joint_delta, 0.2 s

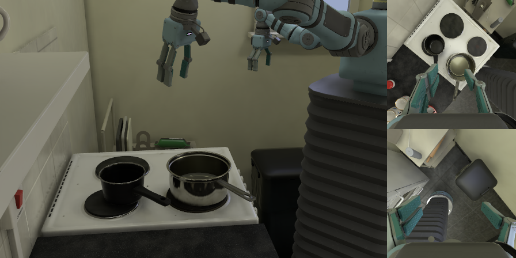R joints 70 0 45 0 -115 0, 553 -212 1126, 0 0 -100, 0 -100 0, 120. L joints -5 114 62 123 -84 -29, 342 592 1288, 26 -6 -96, -7 -100 4, 58. Torso joints 488. Camera -352 1361 1546, 59 -72 -37, -77 -63 0

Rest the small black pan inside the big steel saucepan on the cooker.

R501499498499501500501 L480464367554519395500
